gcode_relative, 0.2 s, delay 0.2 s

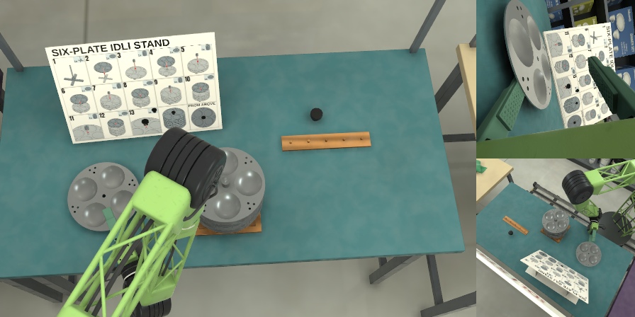R 610 289 58, 43 90 -6, 2 6 100, 86. Base. Camera 505 -193 1497, 28 21 -93, 62 -78 1

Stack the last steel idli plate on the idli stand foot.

G91 G1 X1.8 Y4.0 Z-2.6 A-1.6 B0.8 C0.0 S55.8
